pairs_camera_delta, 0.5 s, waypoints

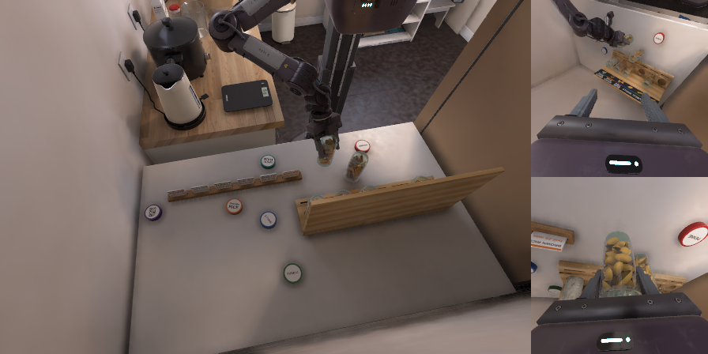R 227 -96 909, 30 79 53, 85 -47 22, 58. L 441 -445 600, -37 83 43, 84 10 53, 80. Base. Camera 862, -4 -49 -87

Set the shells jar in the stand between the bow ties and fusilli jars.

R: position x=+23 y=-1 z=-116 rotation rx=+0.5 ry=-0.8 rz=-0.1 grip=-9 | L: position x=+0 y=-1 z=+0 | base forward=+0 left=+0 turn_left=+0.0
